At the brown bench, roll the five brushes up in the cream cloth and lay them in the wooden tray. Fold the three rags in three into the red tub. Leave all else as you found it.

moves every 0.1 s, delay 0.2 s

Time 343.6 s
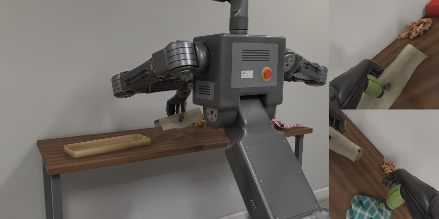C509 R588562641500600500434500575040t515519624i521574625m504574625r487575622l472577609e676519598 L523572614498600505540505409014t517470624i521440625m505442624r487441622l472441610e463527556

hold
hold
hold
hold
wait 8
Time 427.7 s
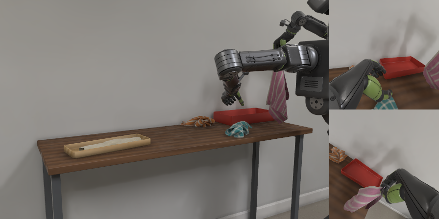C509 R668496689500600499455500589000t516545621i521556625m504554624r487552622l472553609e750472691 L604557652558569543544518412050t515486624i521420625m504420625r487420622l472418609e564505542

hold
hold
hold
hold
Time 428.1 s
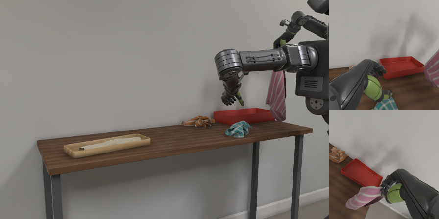C509 R668496689500600499455500589000t516545621i521556625m504554624r487552622l472553609e750472691 L604557652558569543544518412050t515486624i521420625m504420625r487420622l472418609e564505542

hold
hold
hold
hold
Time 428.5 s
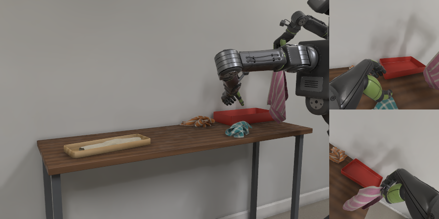C509 R668496689500600499455500589000t516545621i521556625m504554624r487552622l472553609e750472691 L604557652558569543544518412050t515486624i521420625m504420625r487420622l472418609e564505542

hold
hold
hold
hold
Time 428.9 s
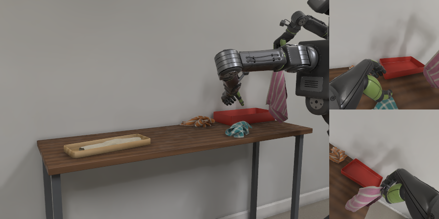C509 R668496689500600499455500589000t516545621i521556625m504554624r487552622l472553609e750472691 L604557652558569543544518412050t515486624i521420625m504420625r487420622l472418609e564505542

hold
hold
hold
hold
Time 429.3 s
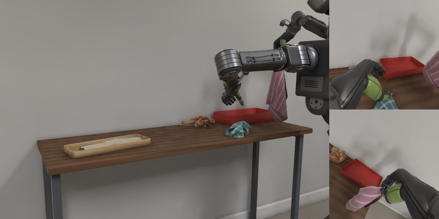C509 R668496689500600499455500589000t516545621i521556625m504554624r487552622l472553609e750472691 L604557652558569543544518412050t515486624i521420625m504420625r487420622l472418609e564505542

hold
hold
hold
hold
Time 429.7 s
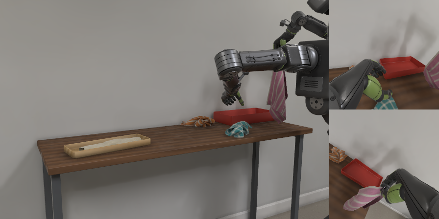C509 R668496689500600499455500589000t516545621i521556625m504554624r487552622l472553609e750472691 L604557652558569543544518412050t515486624i521420625m504420625r487420622l472418609e564505542

hold
hold
hold
hold
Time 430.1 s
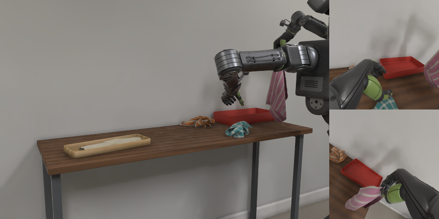C509 R668496689500600499455500589000t516545621i521556625m504554624r487552622l472553609e750472691 L604557652558569543544518412050t515486624i521420625m504420625r487420622l472418609e564505542

hold
hold
hold
hold
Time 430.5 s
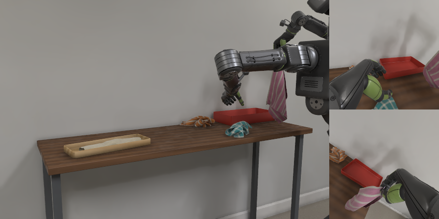C509 R668496689500600499455500589000t516545621i521556625m504554624r487552622l472553609e750472691 L604557652558569543544518412050t515486624i521420625m504420625r487420622l472418609e564505542

hold
hold
hold
hold
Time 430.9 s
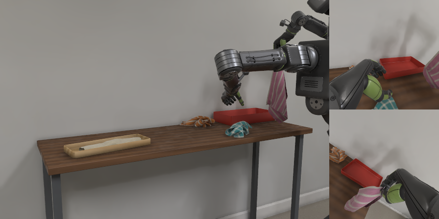C509 R668496689500600499455500589000t516545621i521556625m504554624r487552622l472553609e750472691 L604557652558569543544518412050t515486624i521420625m504420625r487420622l472418609e564505542

hold
hold
hold
hold
